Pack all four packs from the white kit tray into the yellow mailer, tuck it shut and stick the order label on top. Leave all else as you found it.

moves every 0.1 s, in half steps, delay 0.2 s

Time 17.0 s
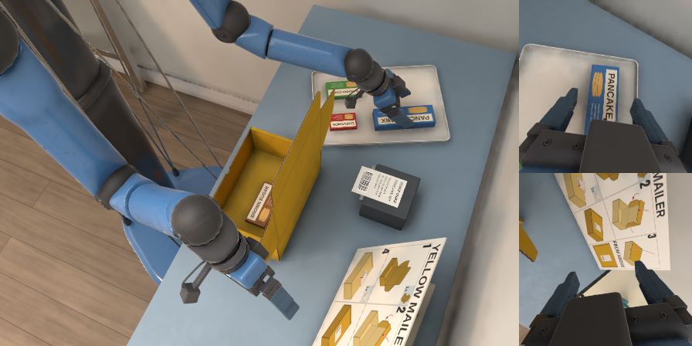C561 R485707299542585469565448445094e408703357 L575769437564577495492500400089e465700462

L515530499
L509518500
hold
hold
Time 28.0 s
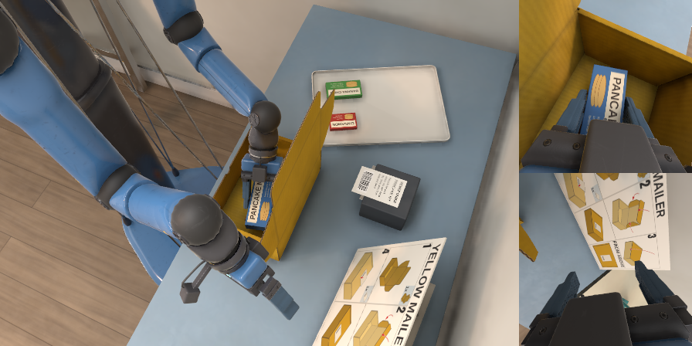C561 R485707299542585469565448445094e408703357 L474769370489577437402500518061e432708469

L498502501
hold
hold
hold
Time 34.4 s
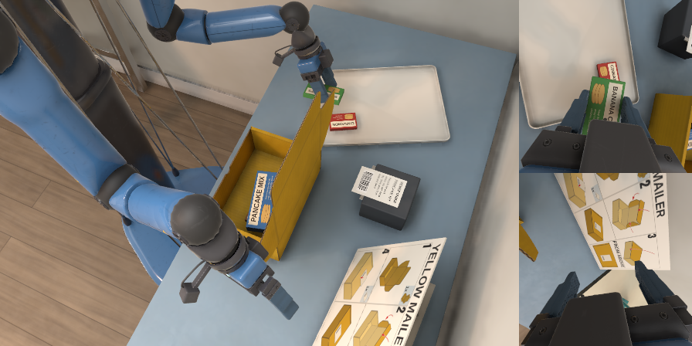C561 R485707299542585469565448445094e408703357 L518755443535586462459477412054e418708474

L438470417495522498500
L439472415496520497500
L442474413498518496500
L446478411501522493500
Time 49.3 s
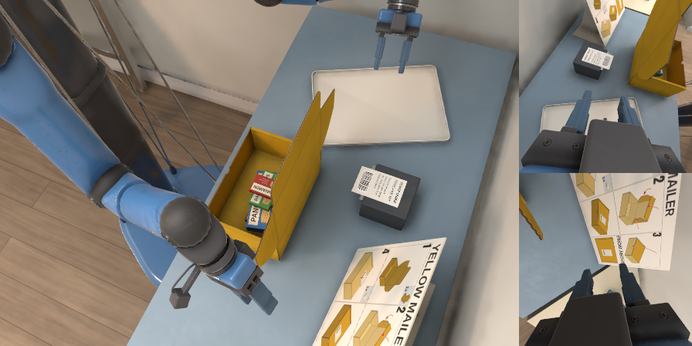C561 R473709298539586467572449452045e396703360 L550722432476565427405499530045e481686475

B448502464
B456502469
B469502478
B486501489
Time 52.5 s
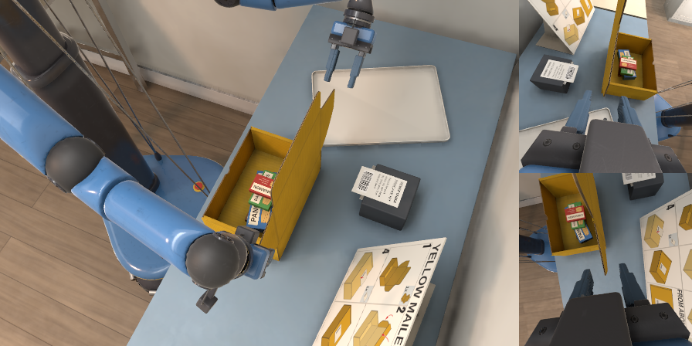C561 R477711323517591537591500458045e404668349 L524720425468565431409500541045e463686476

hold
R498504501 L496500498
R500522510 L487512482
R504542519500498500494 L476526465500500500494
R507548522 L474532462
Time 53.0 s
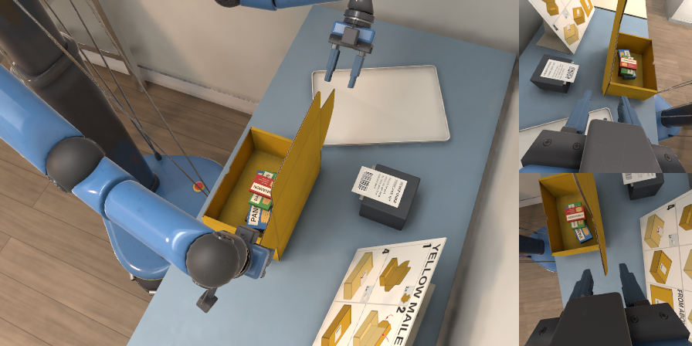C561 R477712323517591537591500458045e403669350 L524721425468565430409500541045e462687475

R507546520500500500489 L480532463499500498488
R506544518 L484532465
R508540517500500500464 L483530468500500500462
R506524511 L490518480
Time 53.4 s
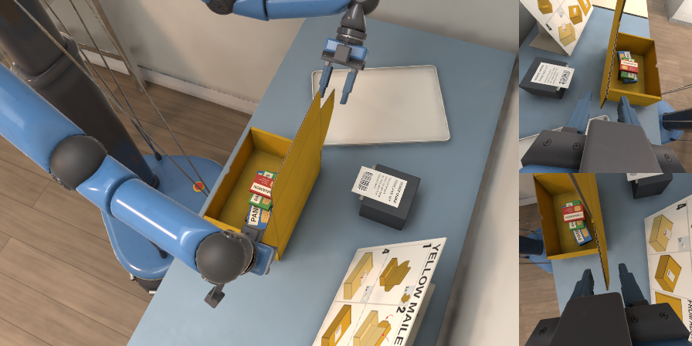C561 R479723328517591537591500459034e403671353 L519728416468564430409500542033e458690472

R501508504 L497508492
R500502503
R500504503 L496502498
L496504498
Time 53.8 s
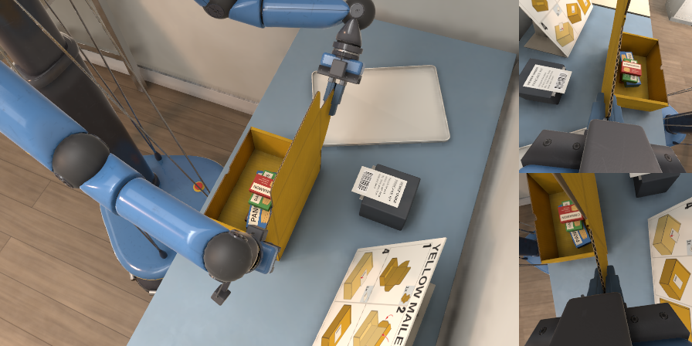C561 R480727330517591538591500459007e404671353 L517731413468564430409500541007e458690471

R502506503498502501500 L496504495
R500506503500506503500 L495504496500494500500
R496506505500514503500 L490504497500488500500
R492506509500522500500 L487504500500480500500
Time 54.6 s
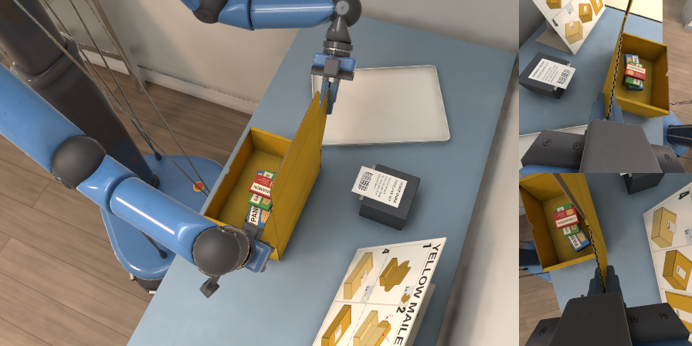C561 R478727331524591533582500443007e397681358 L515731414482565426403501524007e445698475

R489506518500544503500 L476504495500456500500
R490506520501544502500 L478506494500456500500
R490506520501544502500 L478506491500458503500
R493506520500544503500 L478504491500458503500
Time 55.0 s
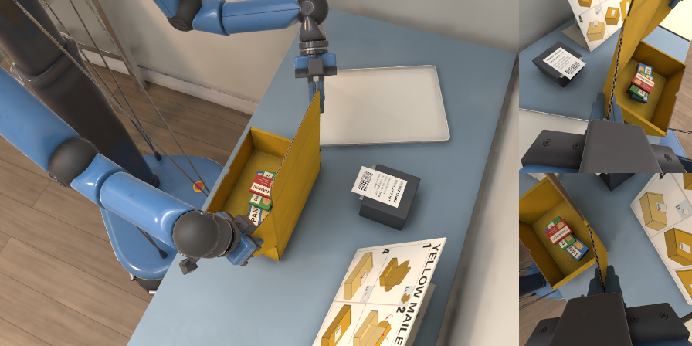C561 R474727334534591524559500419007e389690365 L510731414508564424400501490007e427706478

R494506522501544502500 L480504490500456500500
R494506522500544500500 L479506488499456498500
R495506524499544498500 L479506488499456498500
R494508525500544497500 L479508488498458497500
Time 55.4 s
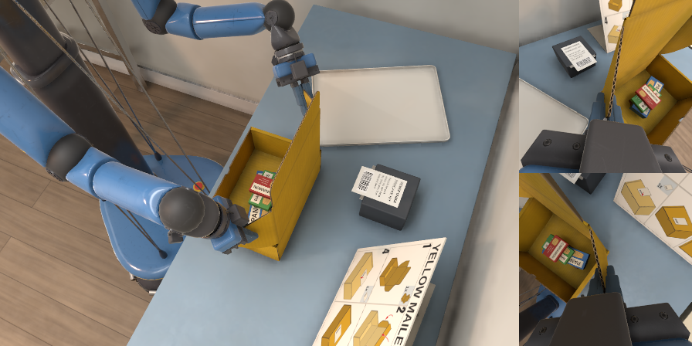C561 R472727338540591511528499404007e382697372 L506731413533564431409501458007e411708481

R494508525499544496500 L479508488496458495500
R495508524499542496500 L480510487495458496500
R498510524500542493500 L480510487494458495500
R496512525499540488500 L480512487491458492500
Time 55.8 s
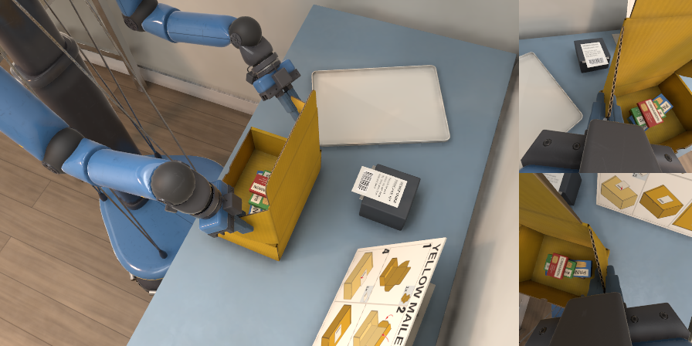C561 R471728343545589497499498400007e377700378 L502732411554561442426502433007e402708485

R492514526498538484500 L479516488489460488500
R491516524498538481500 L479516488488464487500
R490518523500534480500 L481518492486466485500
R484524519494520475500 L483522498483478478500
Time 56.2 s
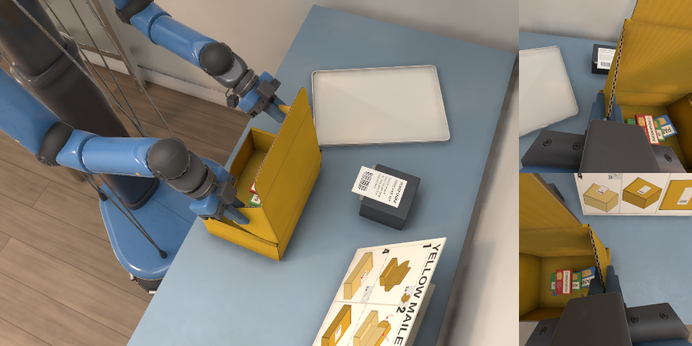C561 R469730348552583479464499407007e365705387 L496734408577550460454501411007e398708491

R478528514488508471500 L482526506483492470500
R477532512487502470500 L482528509486500468500
R477532510486500468500 L483530508487500470500
R479528508488500474500 L485526506488500474500
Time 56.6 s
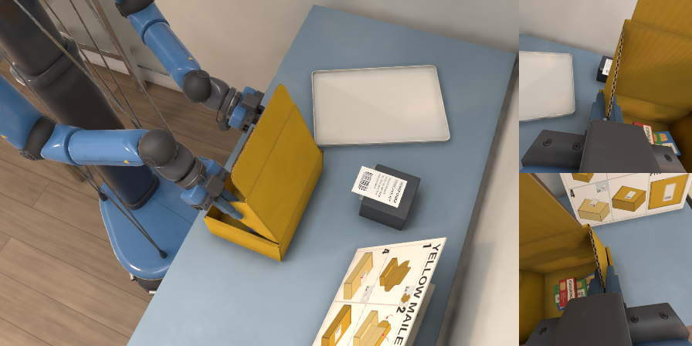C561 R466735352565568467453502412007e349708393 L492738408589529465465497406007e397707495

R488516507494500485500 L491514502
L497504500499500498500
R500502500
L500500500500500500500
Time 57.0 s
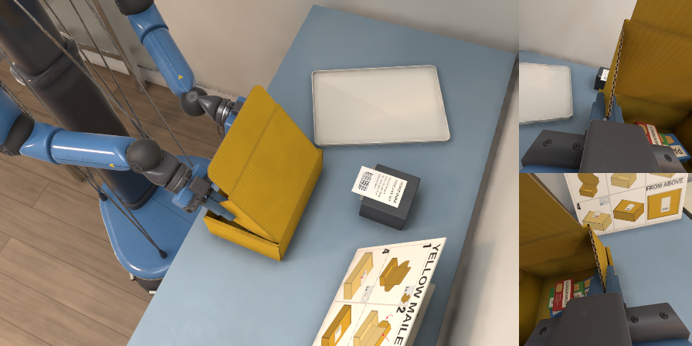C561 R462739354575554463453503412007e341708395 L489743409592512464464496407007e398707495

hold
hold
hold
R500502500501500502521
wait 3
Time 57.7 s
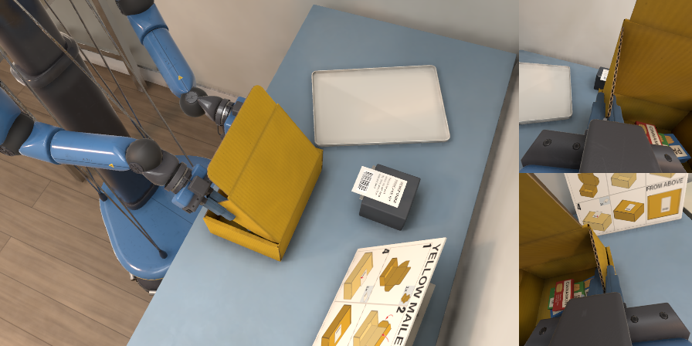C561 R462739354575555463454503411007e341708395 L489743409592512464464496407007e398707495

R500498500
R482482509
R456460521
R450438527499502498500
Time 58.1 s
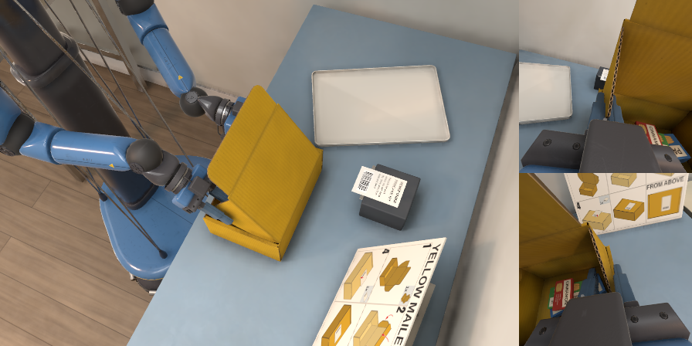C561 R462739354575555463454504412028e339708396 L489743409592512463464496407007e398707495

R462426526
R481422532502498499500
R499422546504494499493
R504420552505492496500
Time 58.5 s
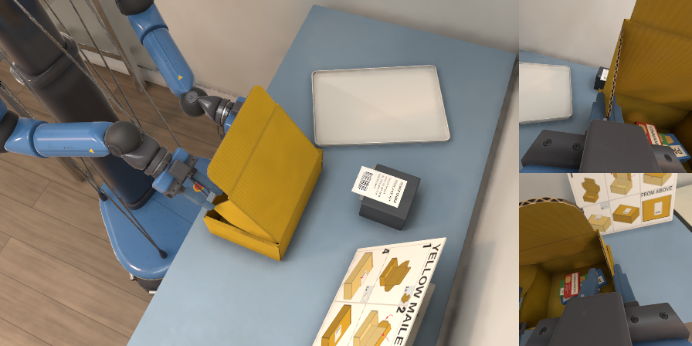C561 R452725360575555462453504412028e331708397 L489743409592512464464496407007e398707495

R502416549506492491485
R505412536505494486500
R514410525502496486494
R540430513500498493500
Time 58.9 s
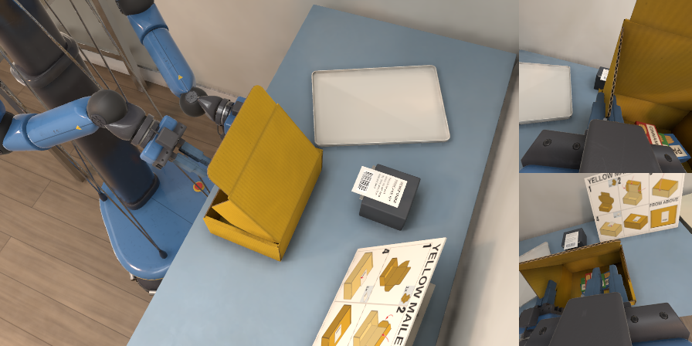C561 R452707370579552468458509410013e333708396 L489743409592512463464496407007e398707495

R570456503496500501495
R574488499489502506500
R560516503486504511500
R523532510487502510500
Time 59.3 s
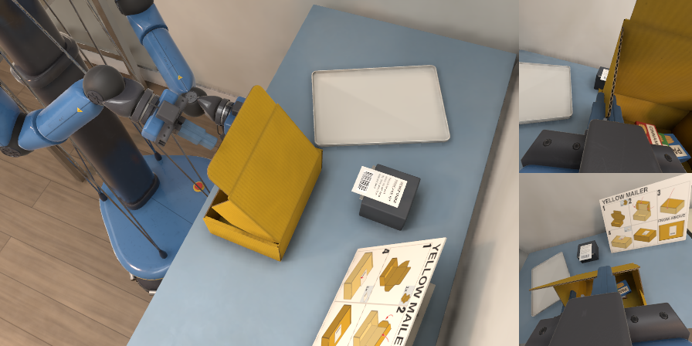C561 R463694373581549468459509409000e350708394 L489743409592512464464496407007e398707495

R485538514
R466542515
R465546514
R474548509
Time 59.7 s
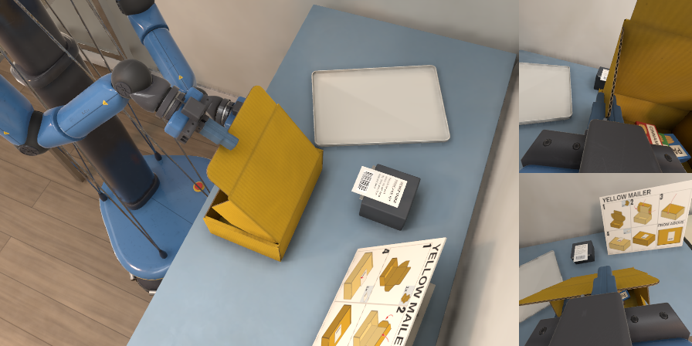C561 R466700375578550463458500409000e347708395 L489743409592512463463496407007e398707495

R485546506
R492548503
R494548502
R500546500499500496500
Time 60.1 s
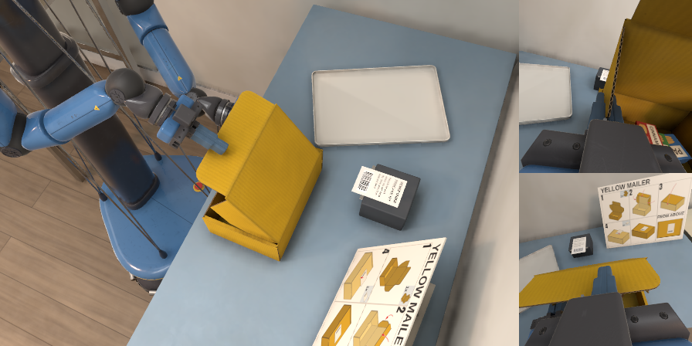C561 R461708377579549463458500409000e341708395 L489743409592511463463496407007e398707495

R505544496494500485500
R510542493488502477500
R514538489484502469500
R517532490485500466500
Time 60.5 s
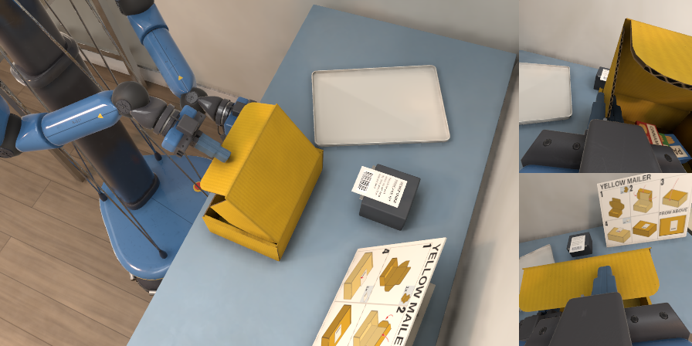C561 R462717377582544462458500409000e336708394 L489743409592512463463496407007e398707495

R518526491487498470500
R520522490487498472500
R525518486488500474500
R529514486490500477500
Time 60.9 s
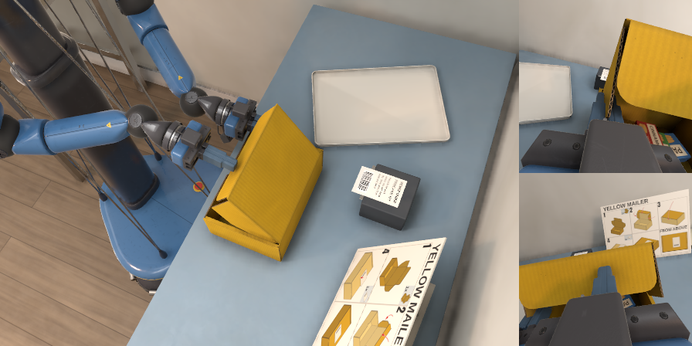C561 R465722375589518458457500410000e333708394 L489743409592513464464496407007e398707495

R524510489493498488500
hold
R491500504504500505500
R477498510507500512500
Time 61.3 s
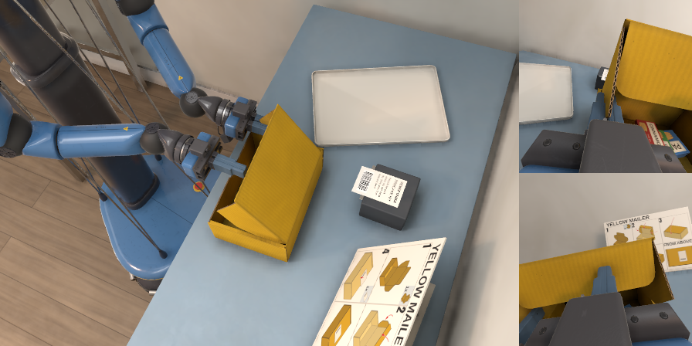C561 R470725372591500458458500409000e339708395 L490743409593513465465497407007e398707495

R476494511510500520500
R479490508512502526500
R483490508512500523500
R492496506507498512500
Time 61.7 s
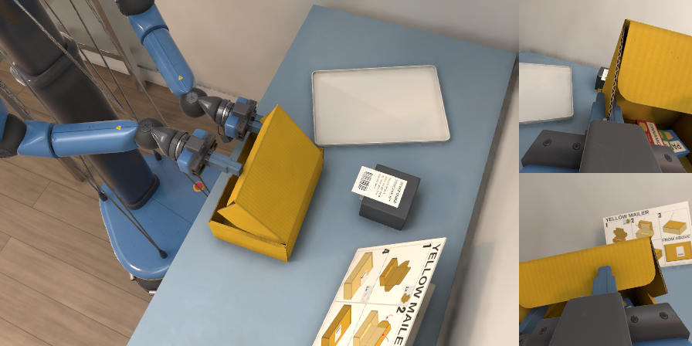C561 R467724374590510458457500410000e335708394 L490743409593513464465497407007e398707495

hold
R500500500
hold
L499500498497502500519
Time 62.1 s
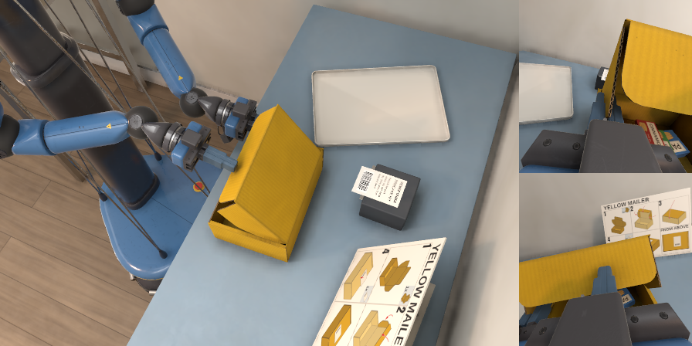C561 R465723375589521459458500409000e333708394 L490743409593512464465497407007e398707495

hold
hold
hold
hold
hold
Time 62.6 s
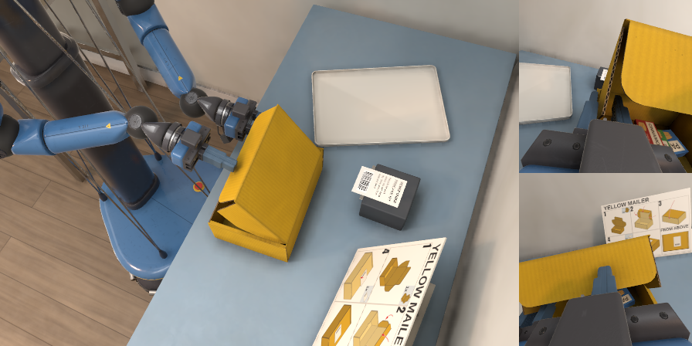C561 R465723375589521459458500409000e333708394 L489743409592512464464496407026e398707495

L486498508500498503500
L450494520500494507500
L428492527504490515500
L437496522507486530500
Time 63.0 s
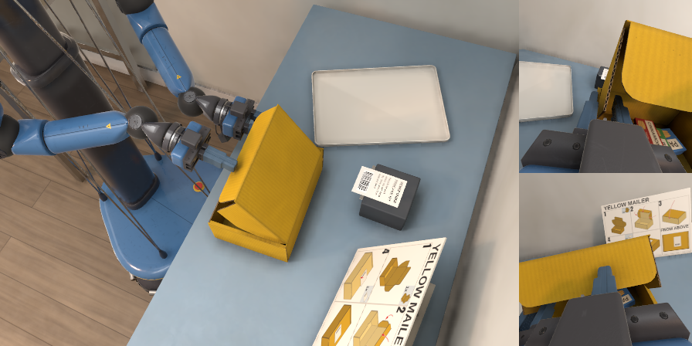C561 R465723375589521459458500409000e333708394 L484742411593514466466495406026e397707499

L452488513510484543500
L466456511511488544500
L483426508509494538495
L506412498509496528500
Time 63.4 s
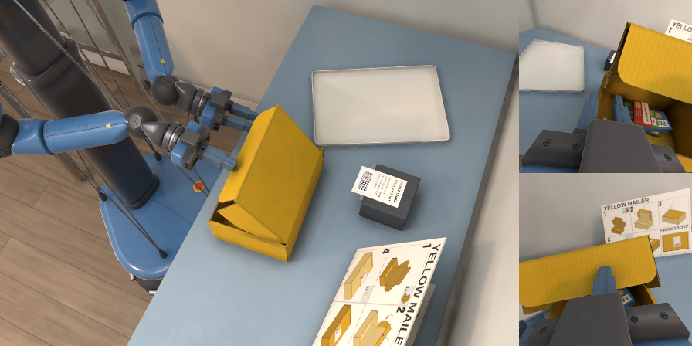C561 R464723375589521459458500409000e333708394 L473737415588541477477494403026e398706505

L526410485512496519488
L547418472514496512500
L560430460518498514491
L563442451520504523500
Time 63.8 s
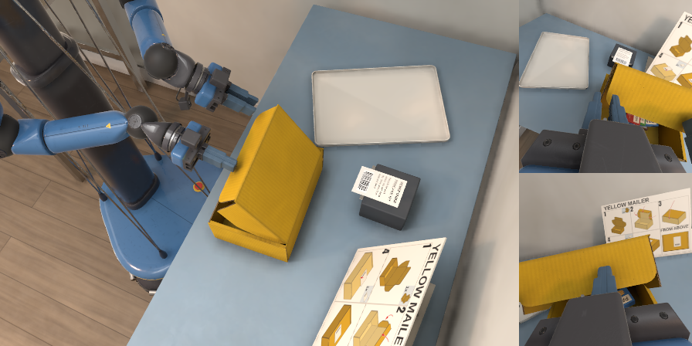C561 R464723375589521459458500409000e333708394 L478718413581557483481498402014e400708493

L561460445516510535495
L558486447512514543500
L550510453510516547500
L534528462509516548500
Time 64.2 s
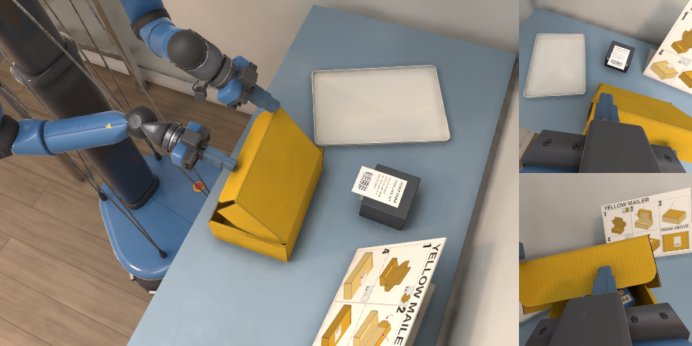C561 R464723375589521459458500409000e333708394 L491710401563576486473505404000e416706466

L512534476506514541500
L485532496
R499506498498500497500 L466528511498502501500
R495520494496496491500 L459526516496500491500
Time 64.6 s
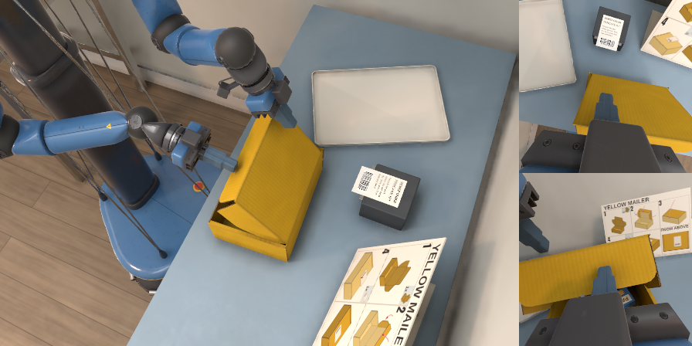C561 R465723375589521459458500409000e333708394 L494717396538591485464500407000e426702458

R490536493495496486500 L462526516492500483500
R483544500494502485500 L464530515493500480500
R480546507492508486500 L465534514493500480500
R482546509492508486500 L468536514493500480500
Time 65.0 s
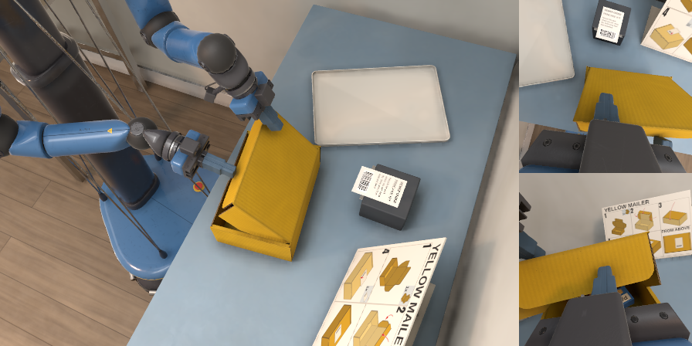C561 R463729374590513459459500409000e331708394 L487722399546587482463500407000e418705465

R484546509494506485500 L471538512492500483500
R489546508497504490500 L473540510495500486500
R492548506498502494500 L476544511496500488500
R494550505 L477546510497500492500
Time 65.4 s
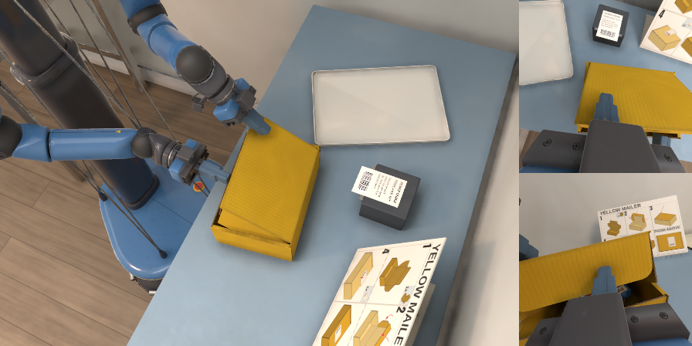C561 R458741376589502454454500411000e333708393 L479731402559578477464500407000e406708481

R492538506 L482546509498500497500
R478512511 L486540505499500498500
R465492514 L489538506499500498500
R459486516 L489546506500500497500
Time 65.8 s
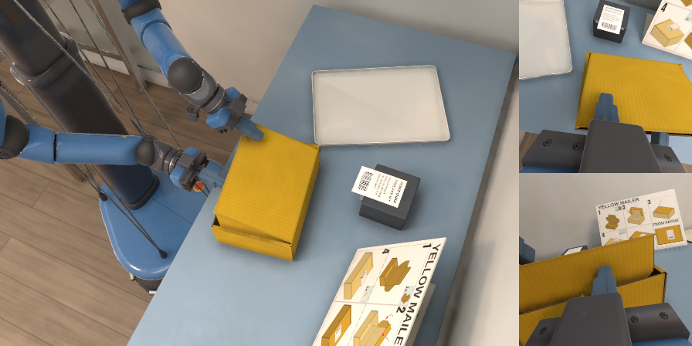C561 R455748378589500454454500411000e335708393 L476740403562574476464500407000e402708487

R464486512 L490548503499500496500
R480492507 L493544500498500497500
L498536501499500498500
L501528502
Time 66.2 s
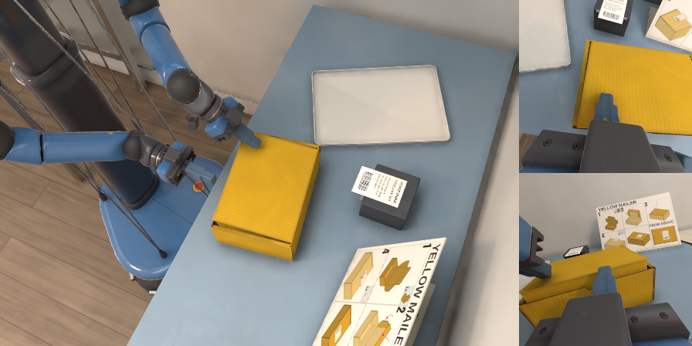C561 R447746381589500454454500411000e328707391 L473749404564572475464500407000e401708490

L503518500
hold
L500500500
hold
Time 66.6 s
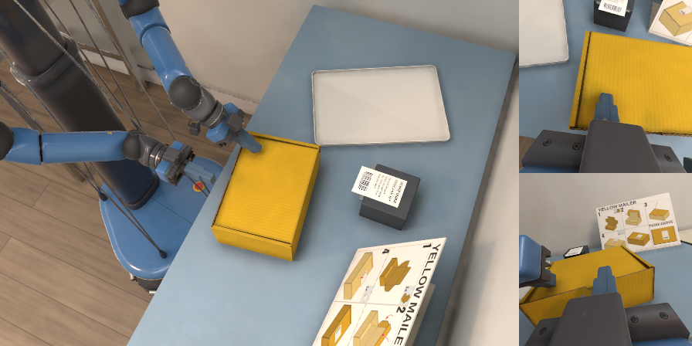C561 R448746380589500454454500411000e328707391 L474753404565572475464500407000e401708491

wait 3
L498500501
hold
hold
R518482497500502513500 L513474498493498508500
R536464495499504526500 L528450497485498516510
R545456504499500528500 L542450493478496521507
R547456510500494527500 L553462490472496526509
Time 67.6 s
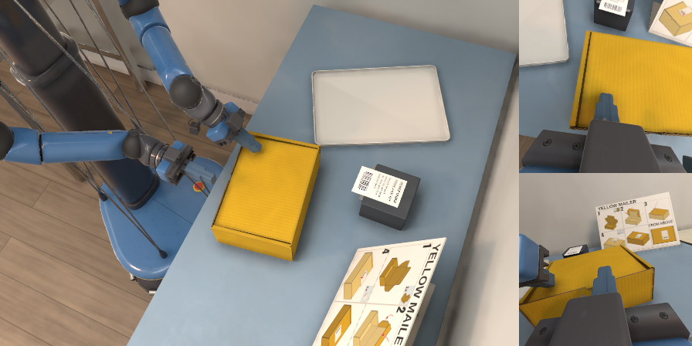C561 R450743380588506452452497412000e328707391 L475749404562574473465495407000e401708490

R547456510501490524500 L560468487469496528500
R544456509501488524500 L563470488464496529504
R542456503500488523500 L566470488463498528500
R540458497500486523500 L566470491463500528506
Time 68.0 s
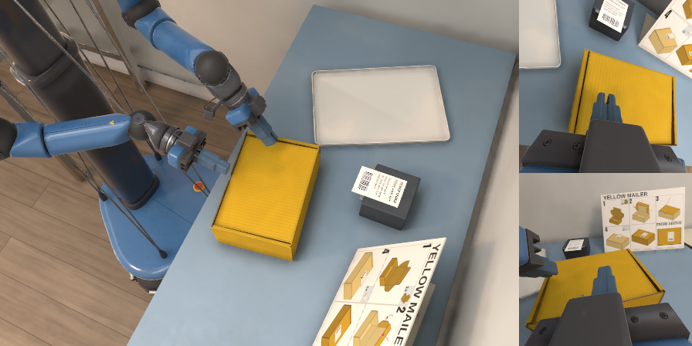C561 R461734382587523457458488410000e333708393 L487741402547577458471468410012e406708482

R538458494501484524500 L566470491463500528500
R538456494502480526500 L566470491463502528505
R540454497505474526500 L567470493465502526500
R546452501505466526500 L566470495465504526504
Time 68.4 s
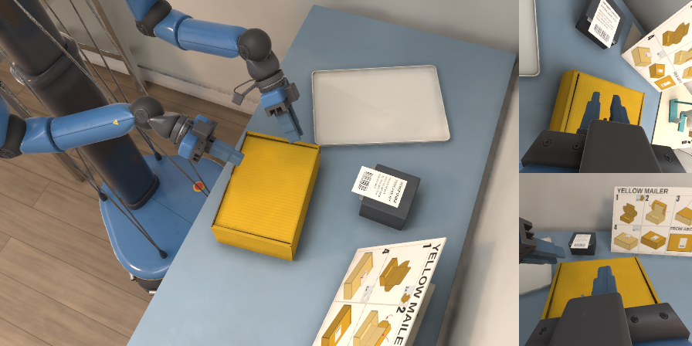C561 R469724381586539466471482406000e341708395 L502735400531571436481439423025e418707476

R551444502506454528500 L566468495462504526500
R553434500507444530500 L566466495462504526500
R552430496507438530500 L565466497462504526500
R551428492507434532500 L566466498460502527500
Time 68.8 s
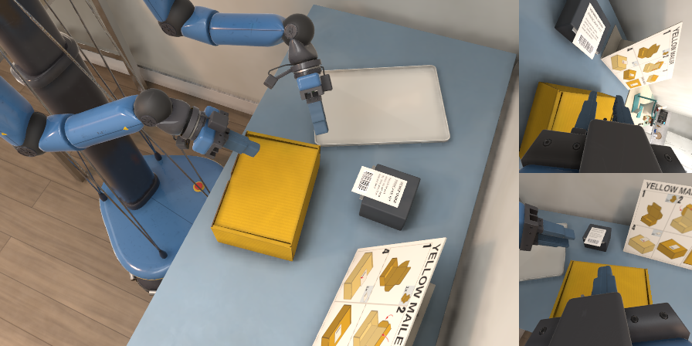C561 R478714381582555488498483402000e355708394 L515729399518557420492420441029e430704474

R543428490508434534500 L567464500460502527500
R531432492508440531500 L561464502464500525500
R514458495507464520500 L536478501479500516500
R502484499503488508500 L508492501494500505500
